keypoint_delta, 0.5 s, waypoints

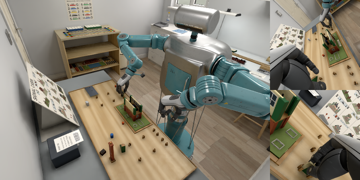R -57 623 815, -1 100 0, -84 -1 -54, 0, tips 15 40 124, 21 54 125, 4 54 125. L 153 447 430, 0 100 0, 80 0 -60, 12, tips 15 -27 125, 15 -66 126, 7 -43 74. Base. Camera 680, 2 59 81, 100 -4 0

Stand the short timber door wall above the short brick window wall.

R511423478497500504501500499t501512496i500493497m500496499 L500500500497500503504500497t500500500i500500500m500500499 B500500500
